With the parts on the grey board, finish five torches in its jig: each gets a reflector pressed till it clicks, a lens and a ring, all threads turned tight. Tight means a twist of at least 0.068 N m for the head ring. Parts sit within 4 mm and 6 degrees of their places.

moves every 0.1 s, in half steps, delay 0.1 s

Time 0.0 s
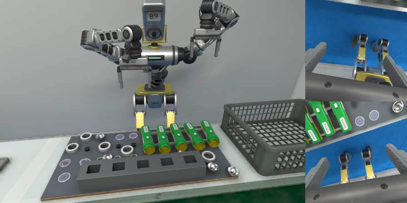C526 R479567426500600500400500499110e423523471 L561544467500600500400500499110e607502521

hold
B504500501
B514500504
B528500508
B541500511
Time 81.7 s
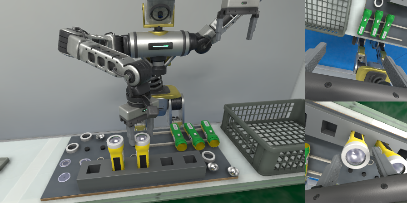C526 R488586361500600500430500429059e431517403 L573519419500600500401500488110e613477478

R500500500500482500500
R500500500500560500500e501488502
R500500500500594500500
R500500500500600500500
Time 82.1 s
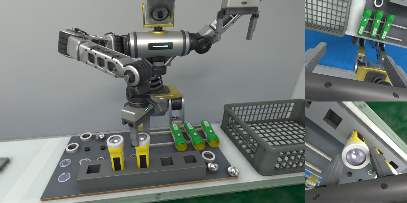C526 R488587361500600500441500419051e431517403 L573519419500600500401500488110e613477478

R500500500500602500500
R500500500500602500500e506490499
R500500500500600502500
R500500500500600502500e506486501
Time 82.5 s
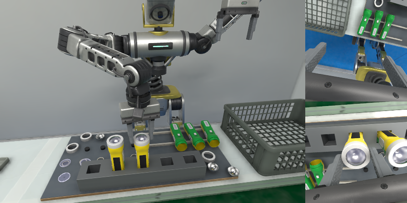C526 R488587361500600500402500482051e432515403 L573519419500600500401500488110e613477478

R500500498500600500500
R498500500500600500500
R498500500500602500500e505484503
R498500500500602502500
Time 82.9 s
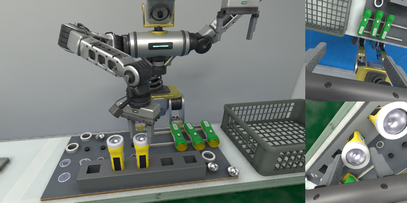C526 R488587361500600500416500554051e433514403 L573519419500600500401500488110e613477478

R498500500500600502500
R498500500500602502500
R500500500500604500500e510484502
R500500500500598500500
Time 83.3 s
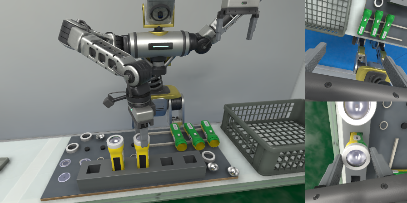C526 R488587361500600500465500594052e434511404 L573519419500600500401500488110e613477478

R500502500500564500500
hold
hold
R500502498500506500500
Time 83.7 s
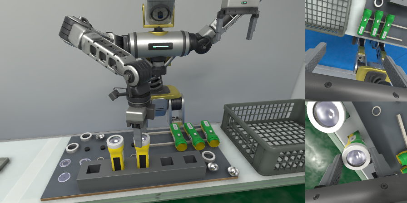C526 R488587361500600500519500598052e435509404 L573519419500600500401500488110e613477478

R500502498500506500507
hold
hold
hold
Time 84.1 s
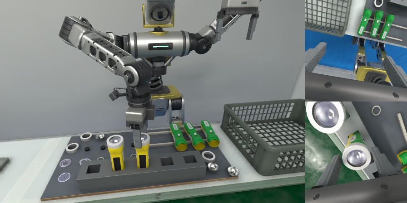C526 R488587361500600500520500598059e435509404 L573519419500600500401500488110e613477478

hold
hold
hold
L506500501500498502500
L518498502499492504500
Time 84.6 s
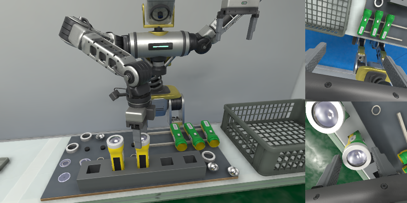C526 R488587361500600500521500598059e435509404 L573519419500600500401500488110e613477478

L532498505499488504500e516510520
L541498508499484506500e517514531
L551500512498480510500e524524538
L558504516497478514500e529532542
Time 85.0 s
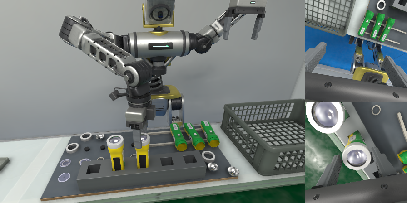C526 R488587361500600500521500598059e435509404 L581519420495600499403495478110e616479482

L564510517498476516500e533540545
L565516521499474520500e535548545
R500500500 L562524523501476523500e535558543
L559534522502478525500e535566537
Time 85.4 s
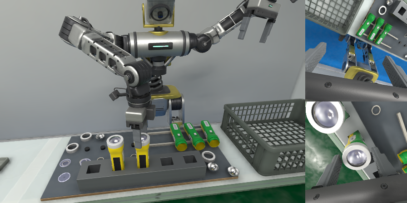C526 R488587361500600500521500598059e435509404 L594521424481598495410481460110e623488491

L549546520504480528500e532572530
L537554517506484528500e530578519
L524558512508490529500e529584509
L512562503510494529500e526586496
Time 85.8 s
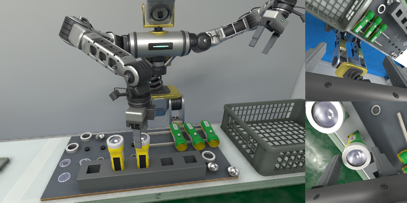C526 R488587361500600500521500598059e435509404 L604532428462592495422465448110e630505498

L497564497510500529500e520580486
L481564492512506527500e515574471
L470560487513510524500e511572460
Re500504500 L461554483512514519500e507566452
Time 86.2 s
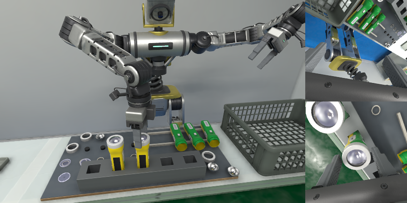C526 R488587361500600500521500598059e435509404 L602546427442582503430453446110e635522495

L456546479511516515500e504556448
L454536479509518512500e499544444
L453532483510518509500e495538443
L454526485509518504500e493526449
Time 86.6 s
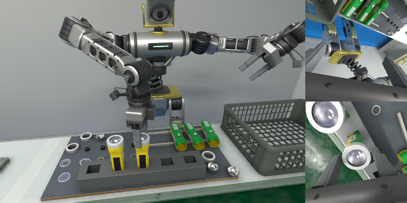C526 R488587361500600500521500598059e435509404 L593555423435574517429449450110e635535484

L458520486507516504500e492516453
L466514488506514501500e493514461
L473510492504512499500e493508468
L481508495502510499500e494504474
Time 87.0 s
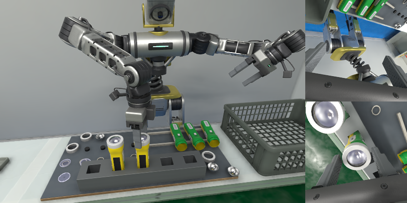C526 R488587361500600500521500598059e435509404 L584559420437572529425451456110e634540473

L486506497502506500500e497502487
hold
hold
R500496500 L498500500500500498460
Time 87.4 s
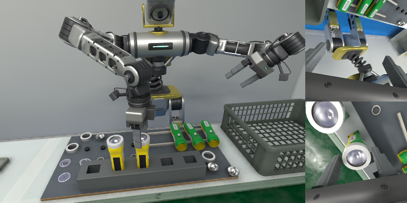C526 R488587361500600500521500598059e435509404 L582560420438571532423451459110e633540469

R500474500500496500500 L481510495499504494460
R500454500502486500500e500476508 L461522491501510488460
R500460502503452503500e503484505 L444540487503516480474
R495476503503418503489 L434558485504522474500
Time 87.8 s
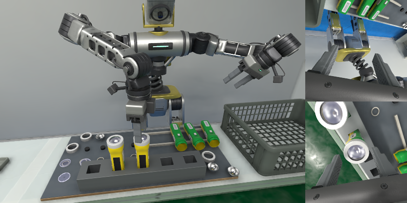C526 R488580361500600501512499599059e435507405 L576564418445575536418457462053e631542465

R478488505505404503500 L440578486504526472500e465514428
R455492510507400504500 L455590491504526472500e466502436
R426494518510400502500 L472602496506526473500e468500445
R400496524510400502500 L484610496508524473500e463510448
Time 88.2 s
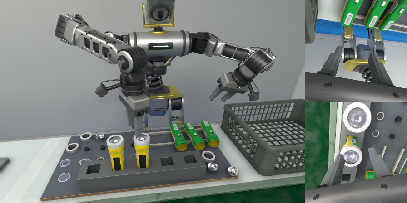C526 R481578363495600503443495582048e431507406 L564581416469583547405477479050e624545450

R385498527510400500500 L490612498510524476500e458514449
R379500527513400499500 L492606500509524478500e456518453
R378504529513400499500 L496584499508518481500
R383508528513400499500e425518550 L496558499505512487500
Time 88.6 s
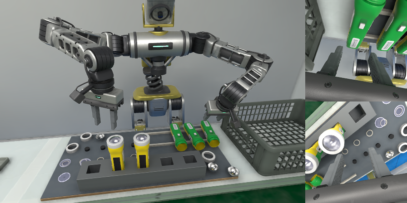C526 R456577369492599507403491521048e412509413 L562605416494582557400496496050e615548438

R398524525515404499500e440518546 L498530501501508494500
R415548521515412499500e458526531 L500508500500502498500
R443580513513424499500e476536513
R468604507511434498500e495540495
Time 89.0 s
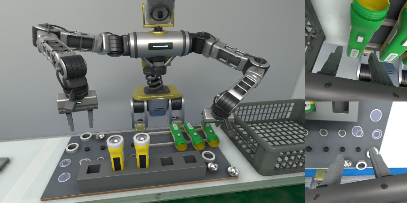C526 R435585374488599509412494454048e398514423 L562610416500581559400500500050e610551435

R485620503511444498500e511544480
R496622501509452498500e521546472
R500602502507462497500e520542476
R502572500505474497500e516528483
